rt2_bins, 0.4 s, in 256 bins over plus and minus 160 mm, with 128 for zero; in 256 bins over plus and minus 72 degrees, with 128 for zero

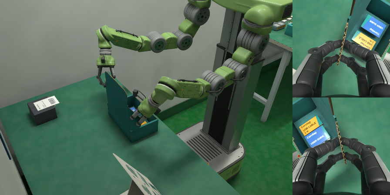R 700 -161 980, 29 45 -84, 83 -56 -2, 0, tips 18 -8 145, 18 5 145, -18 11 145, -18 -1 143. L 710 138 979, 26 -47 -84, -87 -50 1, 0, tips 18 9 146, 18 -3 146, -18 -10 146, -18 3 144. Base. Camera 1207 930 1830, -45 -65 -62, -83 56 1

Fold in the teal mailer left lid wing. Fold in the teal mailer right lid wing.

0 105 145 126 130 123 76 255 128 128 128 128 128 128 128 128 128 128 128 129 104 113 126 125 122 180 255 128 128 128 128 128 128 128 128 128 128 128 128 128 128 128
